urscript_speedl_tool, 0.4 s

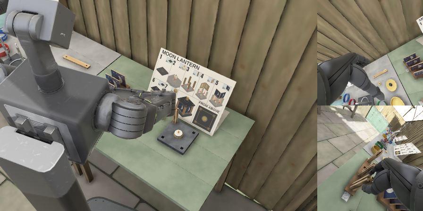R -312 1103 891, 0 100 0, -82 0 57, 16, tips 13 19 105, 13 59 106, 6 36 62, -8 34 55, -18 33 49. L -463 744 1103, 0 100 0, -35 0 -94, 81, tips 13 10 103, 18 -89 104, 3 -90 105, -11 -90 102, -24 -88 86. Base. Camera 2020, 1 76 65, 100 -1 0

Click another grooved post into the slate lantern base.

speedl(in_tool([0.000, 0.000, 0.000, 0.00, 0.00, 0.00]), a=5) # right
rq_move(255) # right
set_thumb([-0.001, 0.013, 0.000]) # right
set_index([0.000, -0.020, 0.000]) # right
set_middle([0.000, 0.000, 0.000]) # right
set_ring([0.000, 0.000, 0.000]) # right
set_little([0.000, 0.000, 0.000]) # right
speedl(in_tool([0.000, 0.000, 0.000, 0.00, 0.00, 0.00]), a=5) # left
rq_move(0) # left
set_thumb([0.000, 0.000, 0.000]) # left
set_index([0.000, 0.000, 0.000]) # left
set_middle([0.000, 0.000, 0.000]) # left
set_ring([0.000, 0.000, 0.000]) # left
set_little([0.000, 0.000, 0.000]) # left
set_base([0.000, 0.000, 0.000])
